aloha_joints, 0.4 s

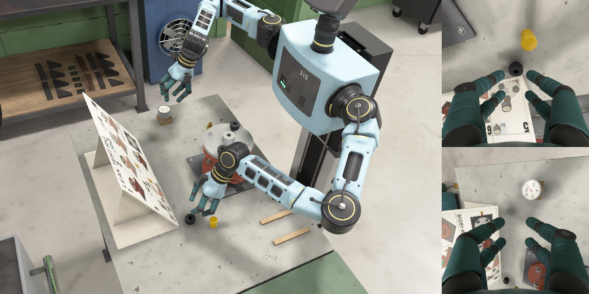R joints 85 82 -85 137 -111 80 54, 419 -285 171, 37 -5 -93, -93 -5 -37, 31, tips 18 -23 131, 19 23 131, -19 24 131, -19 -24 131. L joints 58 47 -72 115 -131 78 137, 495 130 80, 40 -10 -91, 32 95 4, 31, tips 19 24 131, 19 -24 131, -19 -24 131, -19 24 131. Torso joints 749. Base. Camera 817 791 1073, -35 -61 -71, -90 44 6
[1.005, 0.814, -1.255, 2.015, -2.294, 1.362, 2.392, 0.28, 0.019, 0.024, 0.131, 0.019, -0.024, 0.131, -0.019, -0.024, 0.131, -0.019, 0.024, 0.131, 1.483, 1.437, -1.488, 2.390, -1.930, 1.399, 0.945, 0.27, 0.018, -0.023, 0.131, 0.019, 0.023, 0.131, -0.019, 0.024, 0.131, -0.019, -0.024, 0.131, 0.749, 0.000, 0.000, 0.000]

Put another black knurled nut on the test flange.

[1.071, 0.643, -1.256, 1.713, -2.093, 1.483, 2.237, 0.33, 0.019, 0.027, 0.131, 0.019, -0.027, 0.131, -0.019, -0.027, 0.131, -0.019, 0.027, 0.131, 1.483, 1.437, -1.488, 2.388, -1.930, 1.398, 0.944, 0.27, 0.019, -0.023, 0.131, 0.019, 0.023, 0.131, -0.019, 0.024, 0.131, -0.019, -0.024, 0.131, 0.749, 0.000, 0.000, 0.000]
